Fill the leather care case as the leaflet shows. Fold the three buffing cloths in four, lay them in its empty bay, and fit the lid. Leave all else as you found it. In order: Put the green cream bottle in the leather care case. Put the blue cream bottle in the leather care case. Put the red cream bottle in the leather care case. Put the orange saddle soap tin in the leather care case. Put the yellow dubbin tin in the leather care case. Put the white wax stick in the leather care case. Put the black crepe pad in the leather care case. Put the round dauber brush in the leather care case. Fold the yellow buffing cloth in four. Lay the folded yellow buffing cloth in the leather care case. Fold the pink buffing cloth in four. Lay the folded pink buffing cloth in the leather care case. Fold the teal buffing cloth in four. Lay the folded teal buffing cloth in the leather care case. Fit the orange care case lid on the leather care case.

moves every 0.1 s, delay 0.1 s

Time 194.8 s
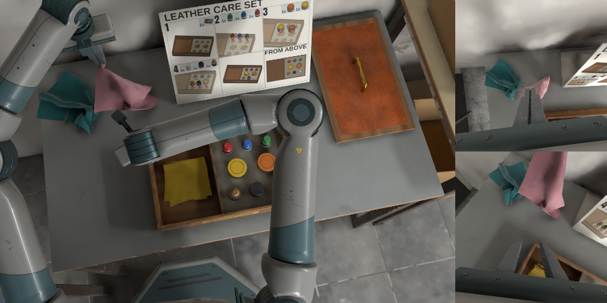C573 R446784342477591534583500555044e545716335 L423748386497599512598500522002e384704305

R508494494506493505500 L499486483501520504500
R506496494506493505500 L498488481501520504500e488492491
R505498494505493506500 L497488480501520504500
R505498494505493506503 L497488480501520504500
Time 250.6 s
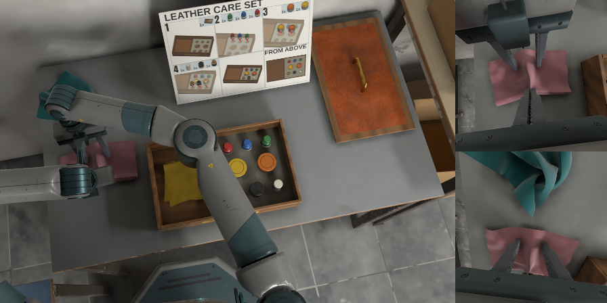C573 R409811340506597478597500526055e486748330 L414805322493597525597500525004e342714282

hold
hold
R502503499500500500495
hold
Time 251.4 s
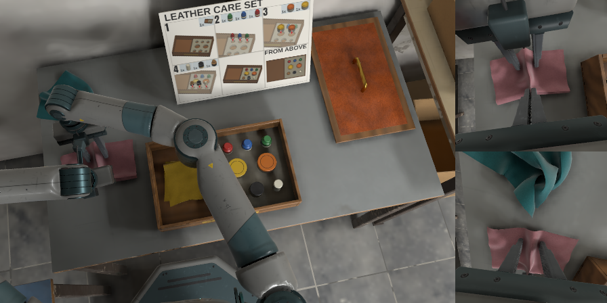C573 R409811340506597478597500526035e486748330 L414805322493597525597500525004e342714282

R501503499500500500494
hold
R501503499500500500493
hold
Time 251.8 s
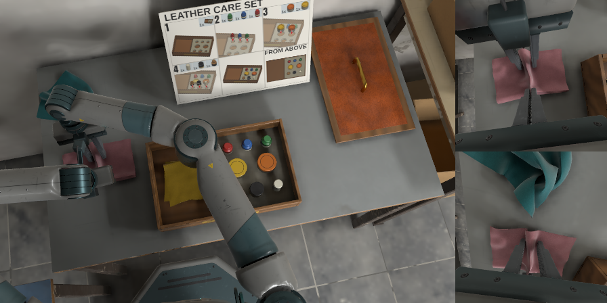C573 R409811340506597478597500526023e486748330 L414805322493596525597500525004e342714282

R501503499500500500493
hold
R501503499500500500492
R501503499500500500492
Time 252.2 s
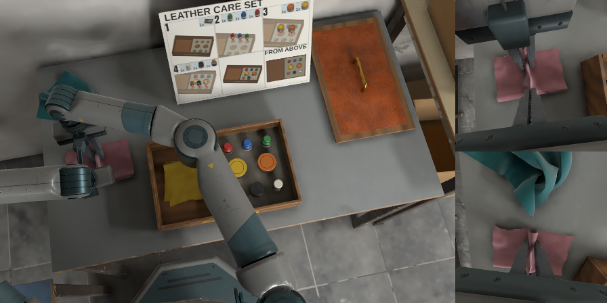C573 R409811340506597478597500526007e486748330 L414805322493596525597500525004e342714282

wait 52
R502489498 L501492499
R502476498 L501484499
R501462498500500500495 L501472499
R501456498 L501463498e499479487
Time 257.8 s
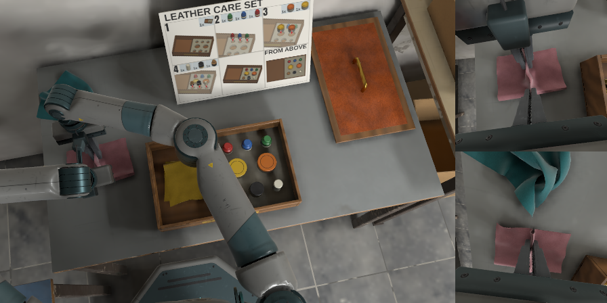C573 R409807340506597478597500526006e486745330 L414802322493597525597500525004e342712280

R501454497 L502457497e500476485
R502455497e497470495 L502456497e500476485
R503455496e498466494 L503456496e501478486
R504455496500501500500e498466494 L503456496e501479486
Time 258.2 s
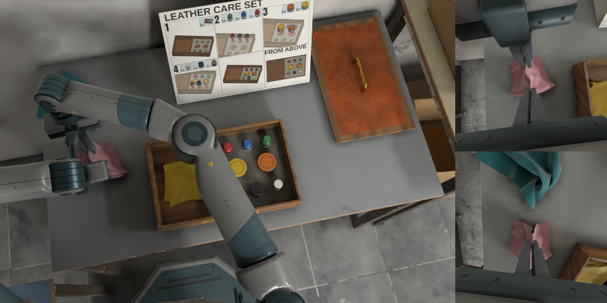C573 R409794339506597478597500526005e486738329 L414790322493596526597500525004e342705276

R505456495e499468493 L504456495499501500500e502480486
R506457494e500468493 L505457494
R506459494500501500500e501469492 L506460493
R506463494 L505464494500501500500
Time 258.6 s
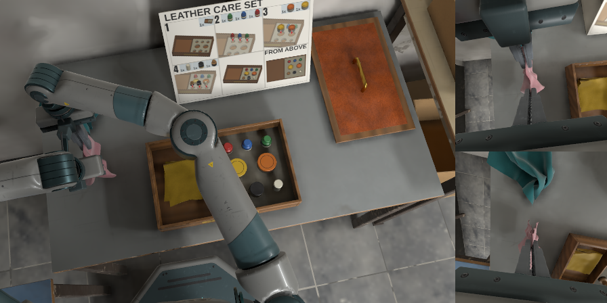C573 R410778338506597478597500525005e487723326 L415774320494597525597500525004e343696270

R505470495 L505471495
R504478496 L504478496
R503487497 L503486497
hold
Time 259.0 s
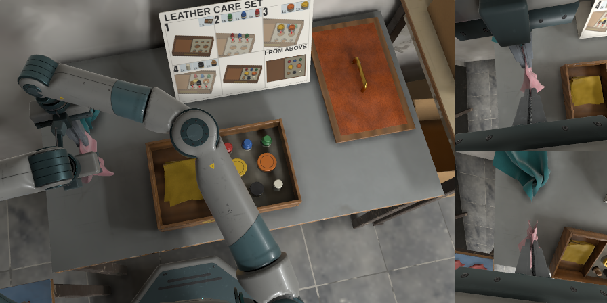C573 R412769337506597478597500525005e487718325 L417765319494597525597500524004e344692268

L501497499
hold
hold
hold
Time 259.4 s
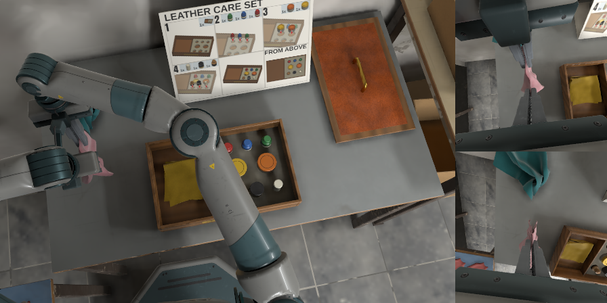C573 R412768337506597478597500525005e487718325 L417764318494597525597500524004e344692268

hold
R502499499500501500500 L502499500
hold
hold
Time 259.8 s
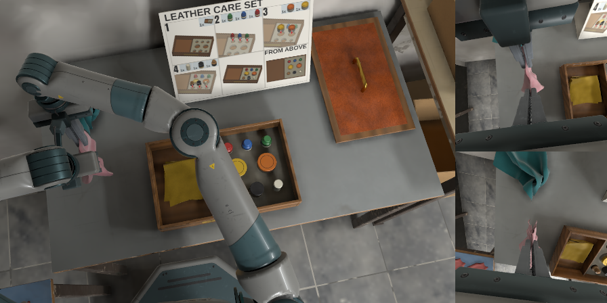C573 R412768337506597478597500524005e488718325 L417764318494597525597500524004e344692268

R502499499
hold
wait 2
Le497509506
Le495518511
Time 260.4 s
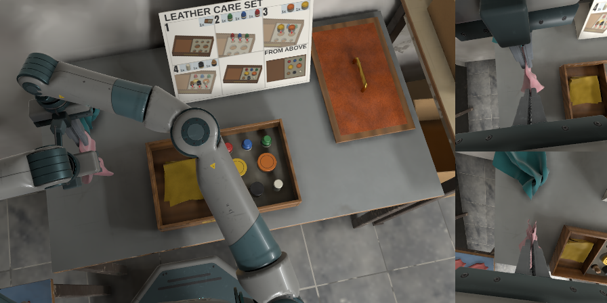C573 R412768337506597478597500524005e488718325 L417764319494597525597500524004e344692268

L501500499e494525515
Le494527516
Le495528517
R503500497 L503500498e497525516
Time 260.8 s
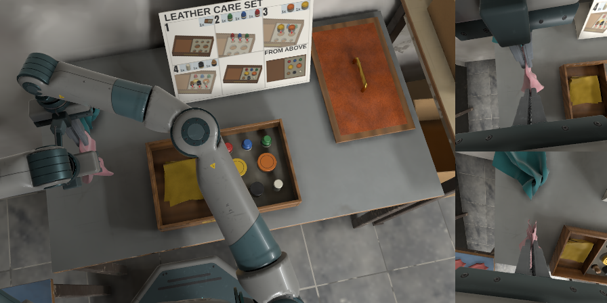C573 R412768337506597478597500524005e488718325 L417764319494597525597500524004e342700273

R508503495 L507503495500501500500e501517513
R514507491 L513507491
R522511486500501500500 L520511486500502501500
R527514482500502500500 L526515482
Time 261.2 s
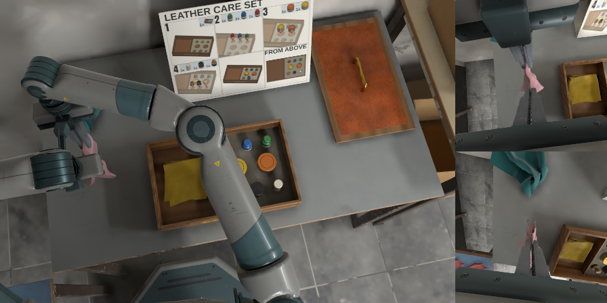C573 R415770334506597478597499524005e493718328 L420766316494597525597500523004e343704277

R530516480 L529517480500502500500
R531517480499502500500 L530518479500502500500
R531516480499502501500 L530517480500502500500
R532514482499502501500 L531515481500502501500
